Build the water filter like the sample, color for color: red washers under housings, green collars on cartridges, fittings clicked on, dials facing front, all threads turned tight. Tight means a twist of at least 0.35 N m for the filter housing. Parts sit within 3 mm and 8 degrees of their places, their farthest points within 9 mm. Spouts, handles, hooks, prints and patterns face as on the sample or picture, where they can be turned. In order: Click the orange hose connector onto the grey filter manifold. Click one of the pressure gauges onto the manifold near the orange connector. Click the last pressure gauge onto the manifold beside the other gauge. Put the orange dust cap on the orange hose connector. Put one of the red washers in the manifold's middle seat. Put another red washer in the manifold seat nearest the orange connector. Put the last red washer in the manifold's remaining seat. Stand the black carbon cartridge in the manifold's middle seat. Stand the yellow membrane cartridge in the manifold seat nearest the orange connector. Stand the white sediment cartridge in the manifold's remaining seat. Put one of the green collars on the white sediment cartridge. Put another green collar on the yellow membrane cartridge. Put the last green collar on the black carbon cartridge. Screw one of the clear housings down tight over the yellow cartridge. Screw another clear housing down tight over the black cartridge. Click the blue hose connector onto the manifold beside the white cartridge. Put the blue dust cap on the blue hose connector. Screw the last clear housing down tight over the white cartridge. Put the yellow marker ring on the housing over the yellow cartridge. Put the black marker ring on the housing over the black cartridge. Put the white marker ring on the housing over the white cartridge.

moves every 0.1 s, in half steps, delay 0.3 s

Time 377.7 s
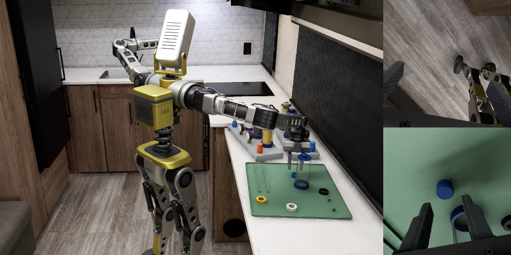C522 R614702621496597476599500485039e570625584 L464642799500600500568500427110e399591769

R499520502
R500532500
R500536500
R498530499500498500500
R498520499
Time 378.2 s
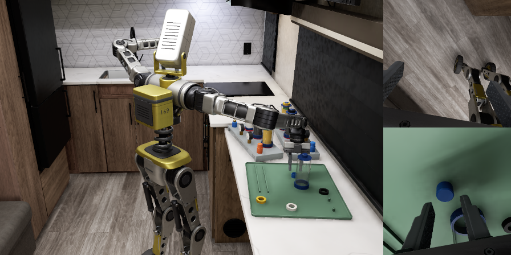C522 R614705621496597476599500485035e571626585 L464642799500600500568500427110e399591769

hold
hold
R502500501
hold
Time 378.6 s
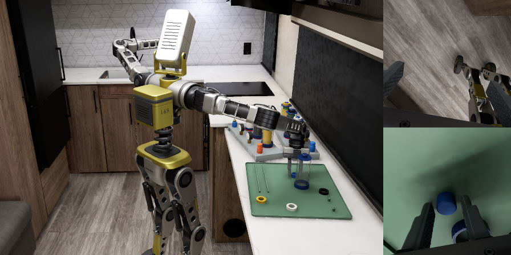C522 R614710621497597476599500486035e572627586 L464642799500600500568500427110e399591769

R500500500500500500480
hold
hold
hold
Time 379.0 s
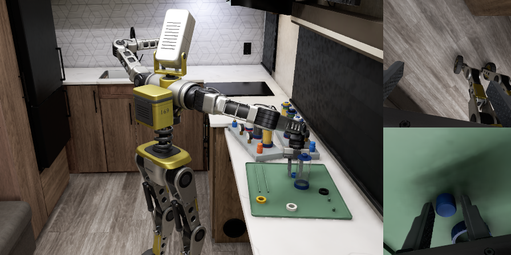C522 R614710621497597476599500486035e572627586 L464642799500600500568500427110e399591769

R500498500
R500484500
R497464503
R488442511500498500500
R479428523500492500500
